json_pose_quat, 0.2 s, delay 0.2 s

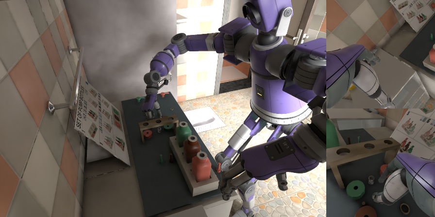R 484 -198 871, -22 34 -91, 84 54 0, 16, tips 15 25 124, 15 68 125, 6 44 74, -10 40 66. L 492 393 1124, 0 0 -100, -89 46 0, 96, tips 15 12 123, 21 -106 124, 4 -106 125, -13 -107 122. Base. Camera 744 548 1497, -30 -76 -57, -92 40 -5
{"right": {"position": [0.484, -0.198, 0.871], "rotation": [0.182, -0.470, -0.858, -0.099], "gripper": 0.016, "thumb": [0.015, 0.025, 0.124], "index": [0.015, 0.068, 0.125], "middle": [0.006, 0.044, 0.074], "ring": [-0.010, 0.040, 0.066]}, "left": {"position": [0.492, 0.393, 1.124], "rotation": [0.000, -0.519, 0.855, 0.002], "gripper": 0.096, "thumb": [0.015, 0.012, 0.123], "index": [0.021, -0.106, 0.124], "middle": [0.004, -0.106, 0.125], "ring": [-0.013, -0.107, 0.122]}, "base": [0.000, 0.000, 0.000]}

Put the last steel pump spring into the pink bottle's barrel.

{"right": {"position": [0.497, -0.179, 0.870], "rotation": [0.181, -0.470, -0.858, -0.099], "middle": [0.006, 0.044, 0.073]}, "left": {"position": [0.492, 0.393, 1.123]}}
